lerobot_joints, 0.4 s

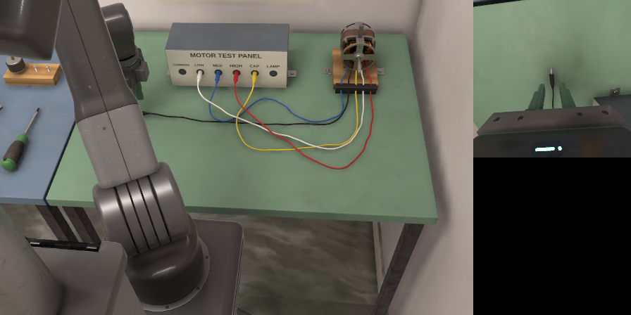R joints -29 51 92 0 37 -62, 512 173 848, 0 0 -100, 100 1 0, 29. Torso joints 498. Camera -326 -226 1699, 62 12 -77, 12 -99 -6
{"j1.pos": -28.7, "j2.pos": 50.6, "j3.pos": 92.3, "j4.pos": 0.0, "j5.pos": 36.9, "j6.pos": -61.9, "grip.pos": 26, "t1.pos": 497.5}

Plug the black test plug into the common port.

{"j1.pos": -28.7, "j2.pos": 53.0, "j3.pos": 92.1, "j4.pos": 0.0, "j5.pos": 34.7, "j6.pos": -61.4, "grip.pos": 26, "t1.pos": 497.5}
